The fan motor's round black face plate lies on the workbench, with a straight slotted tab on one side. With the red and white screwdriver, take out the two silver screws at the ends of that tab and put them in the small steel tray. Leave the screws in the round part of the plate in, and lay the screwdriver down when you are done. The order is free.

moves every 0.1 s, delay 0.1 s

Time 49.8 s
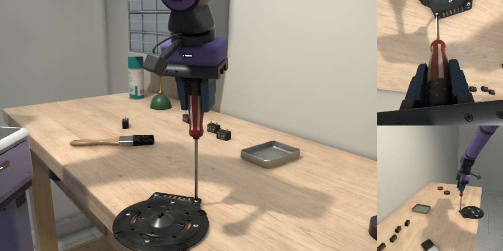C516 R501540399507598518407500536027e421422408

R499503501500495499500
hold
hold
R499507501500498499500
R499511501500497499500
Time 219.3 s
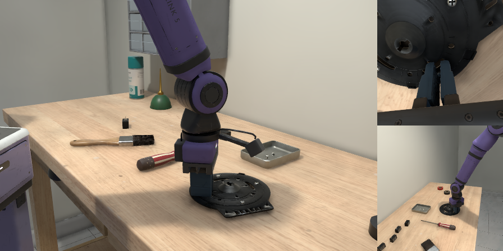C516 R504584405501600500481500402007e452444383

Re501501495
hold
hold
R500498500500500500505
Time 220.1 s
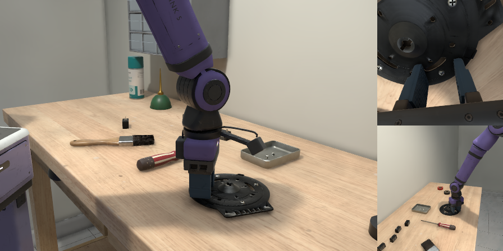C516 R504581405500600500481500402042e451443381

R492468498499498493500
R487465496498498487513
R483464497497498485500
R482463496497497484513
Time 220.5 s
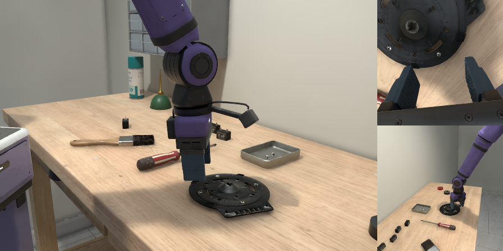C516 R499566404516599498484500401068e437429386

R482462496498497484500
R483464496498497484512
R485470497498498487500
R487474498498498489500
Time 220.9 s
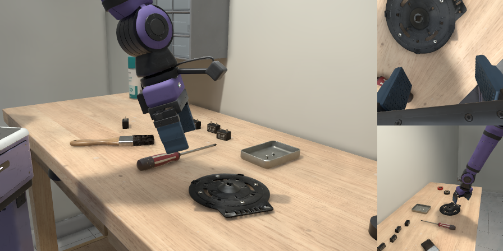C516 R493553402536593496488501401094e417417397

R489477497498499490500
R492483499498499493500
hold
hold
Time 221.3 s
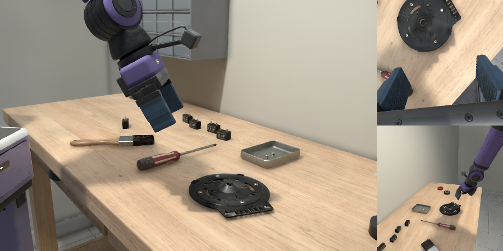C516 R489545401547588495490500401094e408414405

hold
R498499500
hold
hold
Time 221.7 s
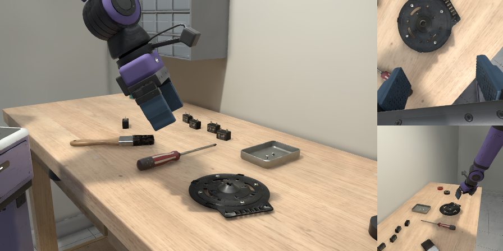C516 R489545401547588495490500401094e407414405

hold
hold
hold
hold
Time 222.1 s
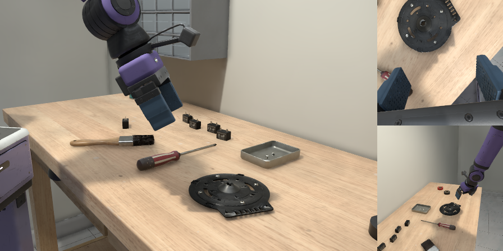C516 R489545401547588495490500401094e407414405

hold
hold
hold
hold
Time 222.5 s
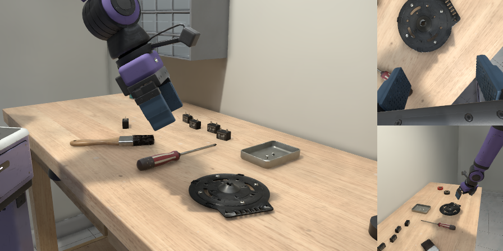C516 R489545401547588495490500401094e407414405

done
